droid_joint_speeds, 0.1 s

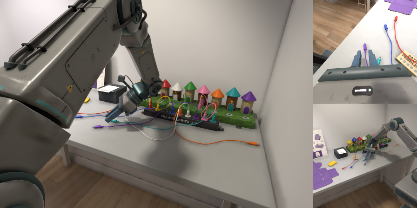R joints 4 52 0 85 45 77 39, 581 121 897, -30 71 -64, 92 40 1, 22. Torso joints 510. Base. Camera -2 -196 1228, 90 19 -38, 22 -98 3

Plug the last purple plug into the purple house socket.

[-0.04, 0.00, 0.02, 0.08, 0.03, -0.09, -0.02, 0.80, 0.000, 0.000, 0.000, 0.00]
